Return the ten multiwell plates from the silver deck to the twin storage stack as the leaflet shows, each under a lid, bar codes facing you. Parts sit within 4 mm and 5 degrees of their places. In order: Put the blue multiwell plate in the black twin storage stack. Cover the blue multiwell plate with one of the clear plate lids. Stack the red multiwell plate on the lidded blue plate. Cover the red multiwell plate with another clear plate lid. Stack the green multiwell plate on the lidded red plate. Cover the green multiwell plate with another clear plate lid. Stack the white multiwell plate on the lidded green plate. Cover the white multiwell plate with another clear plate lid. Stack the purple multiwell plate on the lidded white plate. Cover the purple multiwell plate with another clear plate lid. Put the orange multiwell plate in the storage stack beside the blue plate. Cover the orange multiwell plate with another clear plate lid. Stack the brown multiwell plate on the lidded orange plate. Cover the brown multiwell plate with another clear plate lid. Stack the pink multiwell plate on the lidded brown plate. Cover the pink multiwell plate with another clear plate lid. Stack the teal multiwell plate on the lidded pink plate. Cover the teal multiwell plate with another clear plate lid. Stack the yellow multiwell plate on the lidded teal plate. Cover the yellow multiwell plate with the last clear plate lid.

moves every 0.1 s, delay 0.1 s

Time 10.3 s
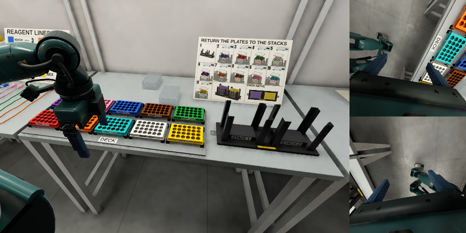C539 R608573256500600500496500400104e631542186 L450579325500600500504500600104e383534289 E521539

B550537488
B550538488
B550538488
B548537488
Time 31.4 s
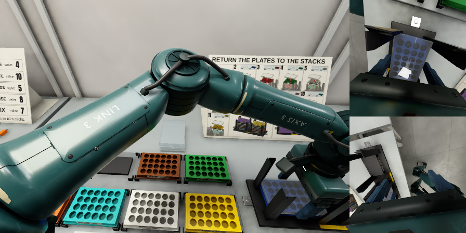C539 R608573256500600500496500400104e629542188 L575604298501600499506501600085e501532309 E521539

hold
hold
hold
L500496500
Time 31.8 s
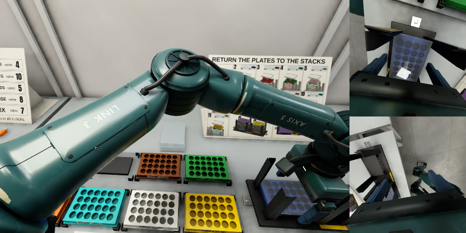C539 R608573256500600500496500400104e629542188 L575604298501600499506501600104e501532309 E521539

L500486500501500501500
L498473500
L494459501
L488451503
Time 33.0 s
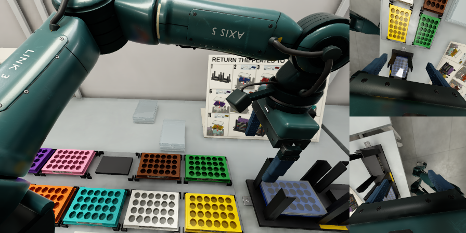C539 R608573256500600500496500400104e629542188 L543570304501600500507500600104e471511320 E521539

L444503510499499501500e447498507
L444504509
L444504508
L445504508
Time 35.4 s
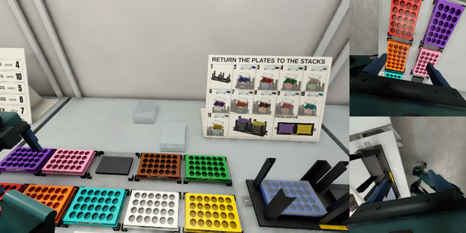C539 R608573256500600500496500400104e629542188 L405589308500600500505500600104e372553245 E521539

L454516484e508489460
L461514486
L472510490
L482507493
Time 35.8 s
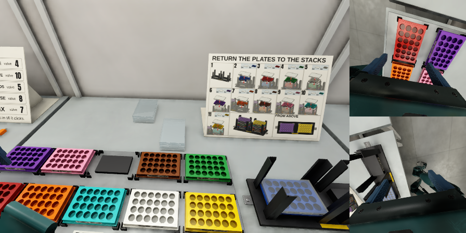C539 R608572256500600500495500400104e629541188 L387594301500600500505500600104e375546228 E521539

L489505496500500500500
L494503498
hold
hold
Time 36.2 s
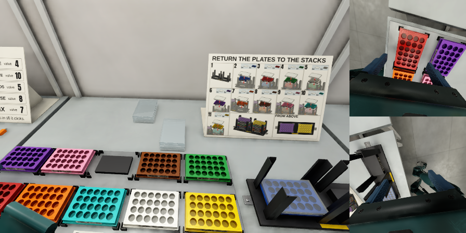C539 R608572256500600500496500400104e629541188 L382595300500600500505500600104e376546225 E521539

hold
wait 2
L497511501
L495522502
L495526502
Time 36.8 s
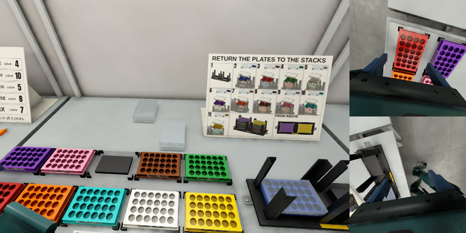C539 R608572256500600500496500400104e629541188 L382598300500600500505500600104e376546225 E521539

L497522502e500506500
L499516501e500505500
L500511500
L500506500
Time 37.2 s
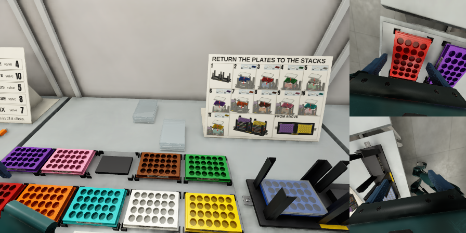C539 R608572256500600500496500400104e629542188 L381608301500600500505500600104e376548225 E521539

hold
hold
hold
L500500500500500500466
hold
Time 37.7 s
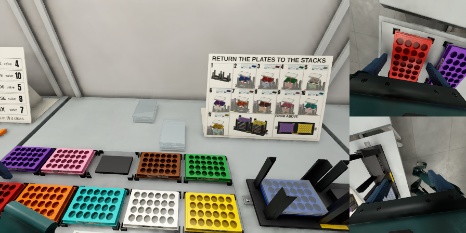C539 R608572256500600500496500400104e629541188 L380608301500600500505500600104e376548226 E521539

hold
hold
hold
hold
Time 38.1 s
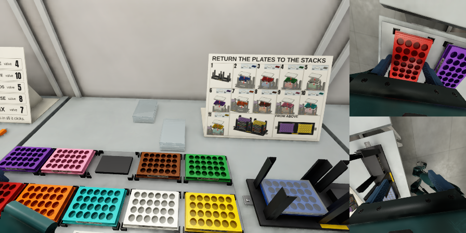C539 R608572256500600500496500400104e629541188 L380608301500600500505500600080e376548226 E521539

L500493500
L500482500
L506469501e499496501
L516459504e497496506
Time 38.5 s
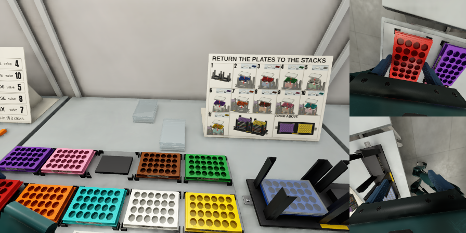C539 R608572256500600500496500400104e629541188 L381603301500600500505500600080e376547225 E521539

L529459507
L539466509500500501500e493485521
Re499496498 L547475511e492484527
L551482512e492490535
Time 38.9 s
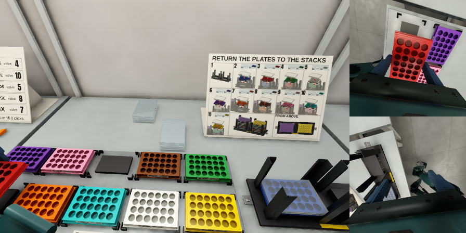C539 R608573256500600500496500400104e629542188 L397587305499600500505500600080e373542234 E521539

L553486512e492499543
L553487513
L552487513501500500500
L552488513
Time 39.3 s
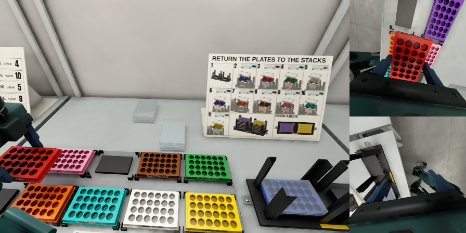C539 R608572256500600500496500400104e629541188 L420580310500600500505500600080e371541254 E521539

L553487513
L553487514
L553488513501500500500
L553489512
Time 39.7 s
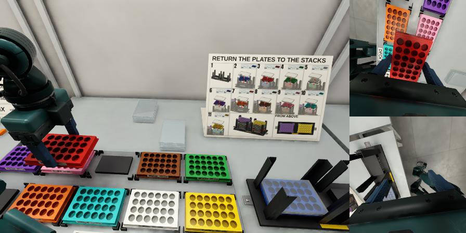C539 R608572256500600500496500400104e629541188 L440575314500600500506500600080e375541276 E521539

L554490510e537498563
L555491508e541494557
L556493505
L556495502501500500500
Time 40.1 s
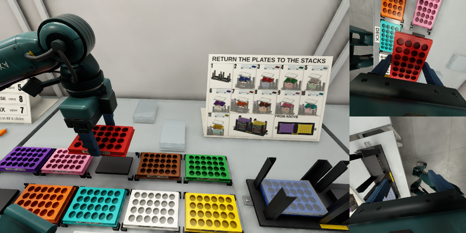C539 R608572256500600500496500400104e629541188 L463572317500600500506501600080e390540304 E521539

L556496499501500499500e550484537
L556498496e549478529
L556500494e551482525
L556502493
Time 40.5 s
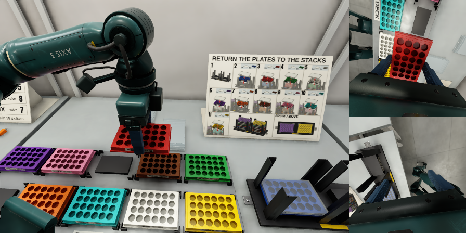C539 R608572256500600500496500400104e630541188 L487570316499600500505500600080e411534321 E521539

L555503491
L555504489501500499500
L555505489
L555505489
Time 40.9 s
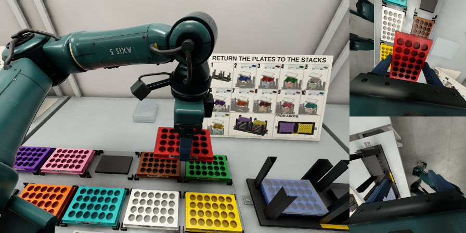C539 R608572256500600500496500400104e630541188 L510571312499600500505500600080e435531328 E521539

L555504489
L555504488
L556504488
L556504489
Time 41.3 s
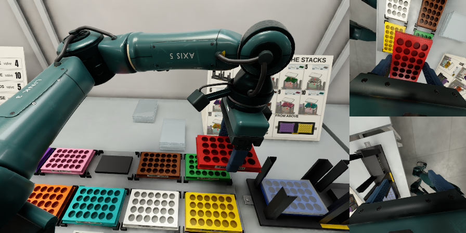C539 R608572256500600500496500400104e629541188 L533573307499600500505500600080e459529329 E521539

L555504490
L555504490
L554504490
L552504490
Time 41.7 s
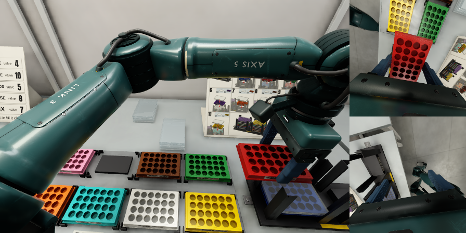C539 R608572256500600500496500400104e630541188 L557575302499600500505500600080e482529322 E521539

L543503492
L531502495
L519501498
L511500500
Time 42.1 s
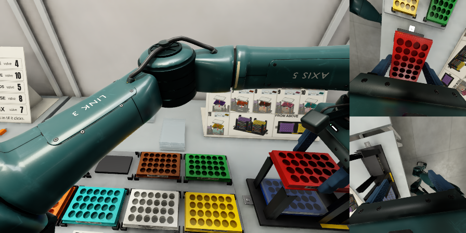C539 R608572256500600500496500400104e629541188 L573576298499600500505500600080e498530311 E521539

L506500500
hold
hold
hold
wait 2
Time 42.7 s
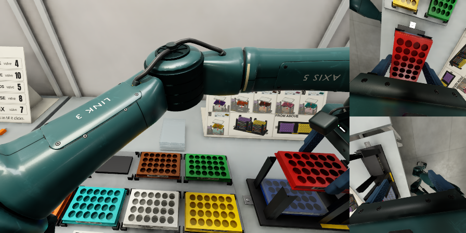C539 R608572256500600500496500400104e629541188 L575576298500600500505500600080e501530309 E521539

L501505500499500501500
L501510500498501501500
L500512500498501501500
L500513500
L500517500
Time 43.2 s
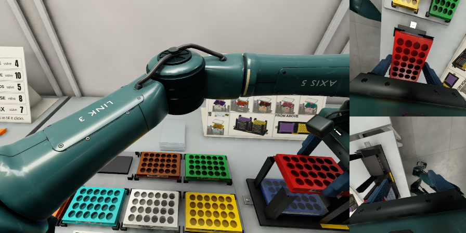C539 R608572256500600500496500400104e629541188 L575580298499600498506502600080e501532309 E521539

L500523500
L500530500
L500535500
L500531500
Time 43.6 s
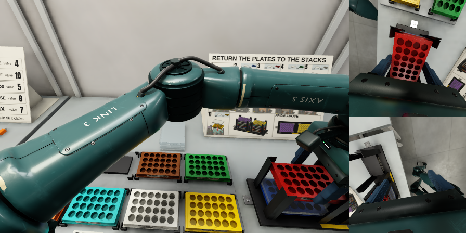C539 R608572256500600500496500400104e629541188 L575591298499600498506502600080e501539310 E521539

L500523500
L500514500
L500509500
hold
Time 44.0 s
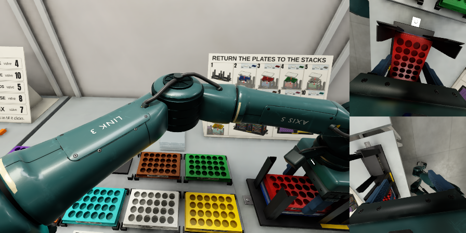C539 R608572256500600500496500400104e629541188 L575600298499600498506502600080e501542310 E521539

hold
hold
L499501500500500500524
hold
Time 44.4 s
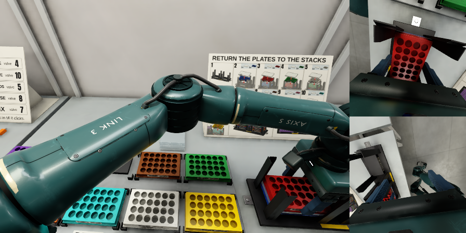C539 R608572256500600500496500400104e630541188 L575600298499600497506503600081e501543310 E521539

hold
hold
hold
hold
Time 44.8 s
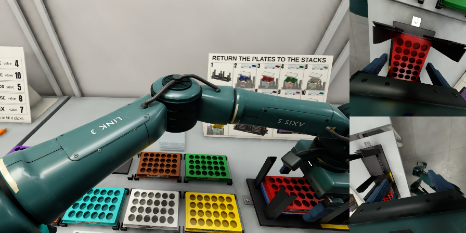C539 R608572256500600500496500400104e629541188 L575601298499600497506503600104e501543310 E521539

L500494500
L500483500
L499469502500504500500
L496459505500509501500
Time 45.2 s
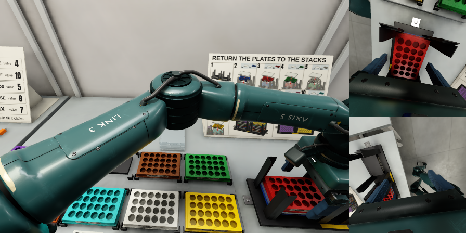C539 R608572256500600500496500400104e629541188 L575594298499600498508502600104e501539311 E521539

L489454510500513501500
L481453517500515500500
L473459526500515500500
L467468532500515500500
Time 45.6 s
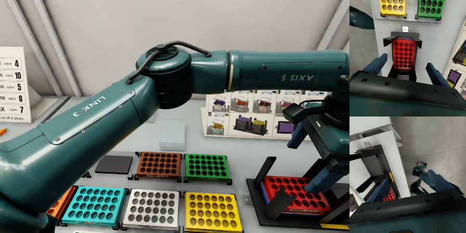C539 R608572256500600500496500400104e629541188 L569577304499600498526502597104e497532313 E521539

L462479536499516501500
L459488538499516501500
L458495539499516501500
L458499540500516500500
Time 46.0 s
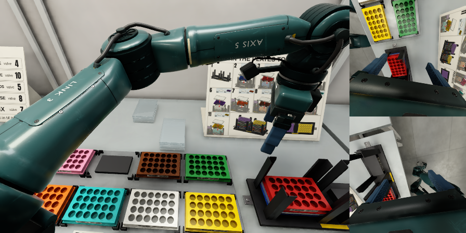C539 R608572256500600500496500400104e629541188 L553569319499600499547502588104e482527321 E521539

L458502540500516500500
L458504539500516501500
L458506539499516501500
L458508539499516500500
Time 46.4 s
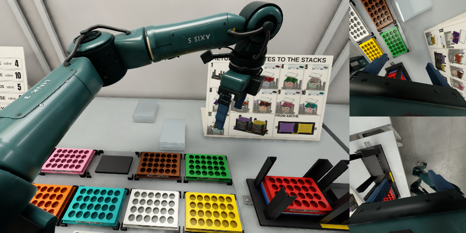C539 R608572256500600500496500400104e629541188 L536570336499600500567501574104e465529328 E521539

L458510539500516500500
L459511539500516500500
L460513538499516501500
L460514539499516501500
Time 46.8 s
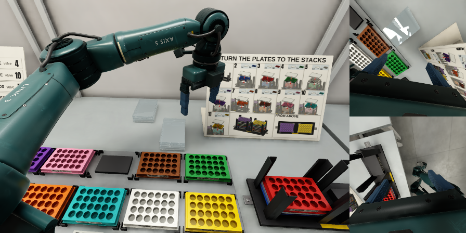C539 R608572256500600500496500400104e629541188 L518574353499600500582501557104e449533330 E521539

L460515538500516500500
L460516538500516499500
L460517538500516500500
L460517538500516500500
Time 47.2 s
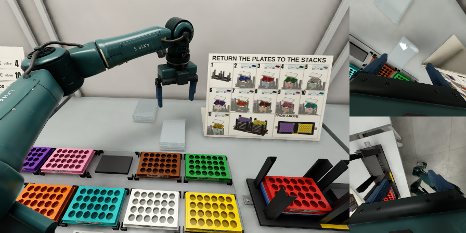C539 R608572256500600500496500400104e630541188 L501581369500600500593500536104e439537330 E521539

L461517537499516500500
L460517538499516500500
L462516537500516499500
L464516536500515499500
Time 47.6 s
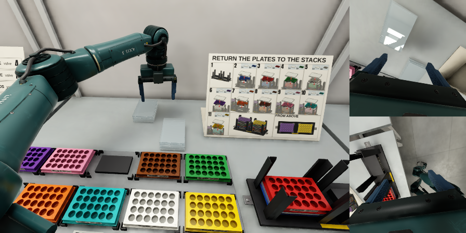C539 R608572256500600500496500400104e629541188 L484588386500600499599500514104e434540329 E521539

L469513530500513500500
L478509522500509500500
L487506514501506500500
L493504508
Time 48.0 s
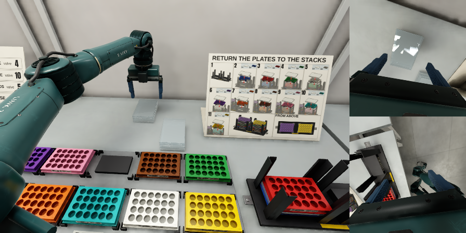C539 R608572256500600500496500400104e629541188 L472593397500600499600500498104e437542330 E521539

L496502504
L498500502500500500500
hold
hold
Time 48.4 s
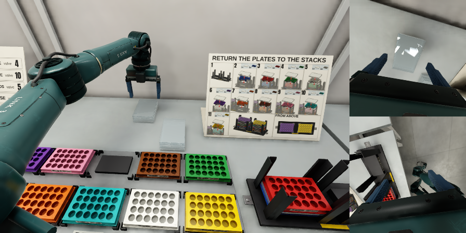C539 R608572256500600500496500400104e629541188 L470594399500600500600500496104e438542330 E521539

hold
hold
L500512497500502500500
L499523494500503500500
L499527495
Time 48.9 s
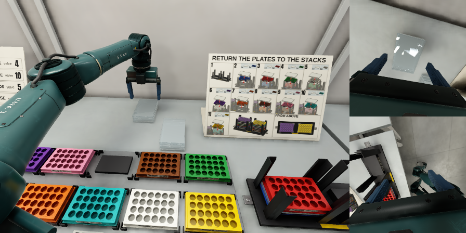C539 R608572256500600500496500400104e629541188 L470598397500600500600500493104e436544330 E521539

L500523497500501500500
L500517498500501500500
L500512499
hold
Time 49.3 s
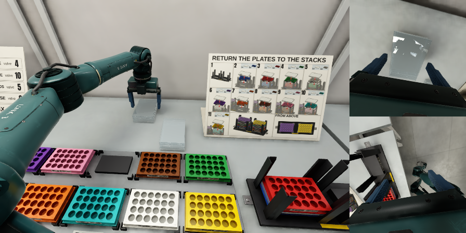C539 R608572256500600500496500400104e629541188 L470606396500600500600500492104e435548329 E521539

L500502500
hold
hold
L500500500500500500472
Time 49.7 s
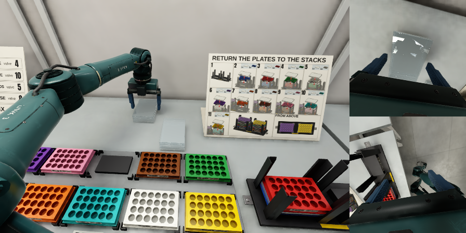C539 R608572256500600500496500400104e629541188 L470607397500600500600500492104e435548329 E521539

hold
hold
hold
hold
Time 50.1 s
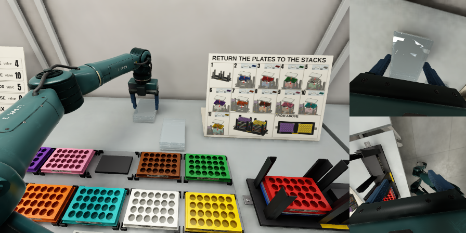C539 R608572256500600500496500400104e629541188 L470607396500600500600500492085e435548329 E521539

hold
L501493500
L501482500
L506473495500497500500
L514470486500491500500
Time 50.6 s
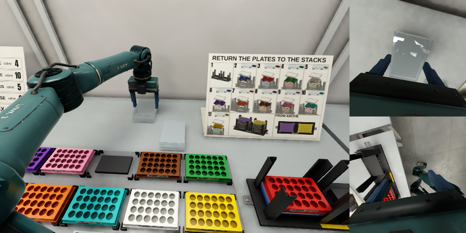C539 R608572256500600500496500400104e629541188 L470603396500600500600500492085e435547329 E521539

L525474476500486500500
L534480468500484501500
L539485463500483501500
L541487462500482500500
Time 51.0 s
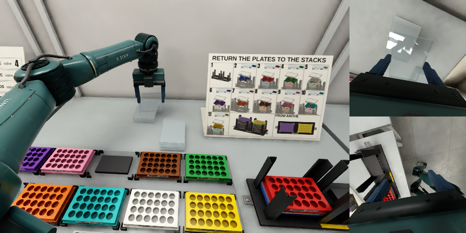C539 R608572256500600500496500400104e630541188 L482592385499600500599501513085e432542329 E521539

L541488462500482499500e506493501
L541487462500482500500
L541487462501482500500
L541487462501482500500
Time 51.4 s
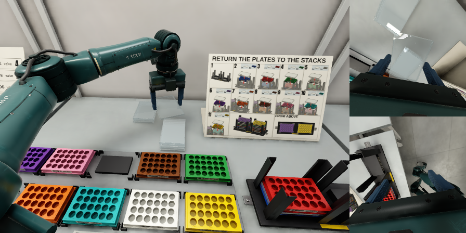C539 R608572256500600500496500400104e629541188 L497587371500600500594500535085e435540329 E521539

L541488462500482500500
L541489462500482500500
L541490462501482500500
L541491462501482499500
